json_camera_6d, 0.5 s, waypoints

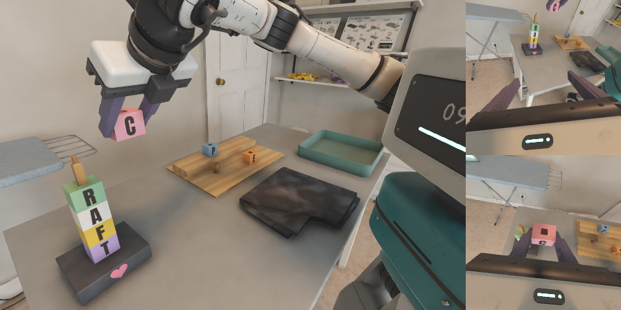R -193 -55 403, -56 43 71, 63 -33 70, 53. L -21 211 28, -28 8 96, 82 -50 29, 128. Base. Camera 1254, 2 -90 -44
{"right": {"position": [-0.193, -0.055, 0.403], "rotation": [-0.539, -0.838, 0.088, 0.630, -0.332, 0.702], "gripper": 0.053}, "left": {"position": [-0.021, 0.211, 0.028], "rotation": [-0.498, -0.864, -0.071, 0.820, -0.496, 0.285], "gripper": 0.128}, "base": [0.000, 0.000, 0.000]}

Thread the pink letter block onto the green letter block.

{"right": {"position": [-0.249, -0.045, 0.385], "rotation": [-0.527, -0.846, 0.084, 0.636, -0.328, 0.698], "gripper": 0.039}, "left": {"position": [-0.021, 0.211, 0.028], "rotation": [-0.498, -0.864, -0.072, 0.820, -0.496, 0.285], "gripper": 0.128}, "base": [0.000, 0.000, 0.000]}
